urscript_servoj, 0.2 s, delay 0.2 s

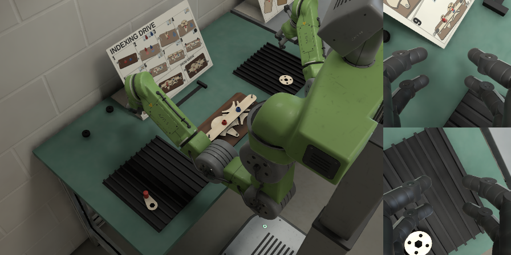R joints 41 -28 89 63 134 121 -147, 426 -515 125, 28 -33 -90, -47 -87 17, 33, tips 18 -25 147, 18 24 147, -18 27 146, -18 -26 146. L joints 1 -8 81 46 57 -117 73, 605 130 115, 36 -30 -88, -84 -52 -17, 44, tips 19 30 147, 18 -30 147, -18 -30 147, -18 30 147. Torso joints 690. Base. Camera -116 693 1114, 42 -47 -78, -75 -66 0
servoj([0.7076, -0.4873, 1.5513, 1.0949, 2.3451, 2.1193, -2.5740]) # right
rq_move(188) # right
set_thumb([0.018, -0.025, 0.147]) # right
set_index([0.018, 0.024, 0.147]) # right
set_middle([-0.018, 0.027, 0.146]) # right
set_ring([-0.018, -0.026, 0.146]) # right
servoj([0.0179, -0.1482, 1.4059, 0.7951, 0.9987, -2.0478, 1.2726]) # left
rq_move(166) # left
set_thumb([0.019, 0.030, 0.147]) # left
set_index([0.018, -0.030, 0.147]) # left
set_middle([-0.018, -0.030, 0.147]) # left
set_ring([-0.018, 0.030, 0.147]) # left
set_torso([0.690])
set_base([0.000, 0.000, 0.0000])

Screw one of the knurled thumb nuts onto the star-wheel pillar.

servoj([0.7073, -0.4869, 1.5514, 1.0943, 2.3441, 2.1193, -2.5739]) # right
rq_move(189) # right
set_thumb([0.018, -0.024, 0.146]) # right
set_ring([-0.018, -0.027, 0.146]) # right
servoj([0.1874, 0.1735, 1.1338, 0.6243, 1.0445, -1.7586, 1.1430]) # left
set_base([0.000, 0.000, 0.0001])
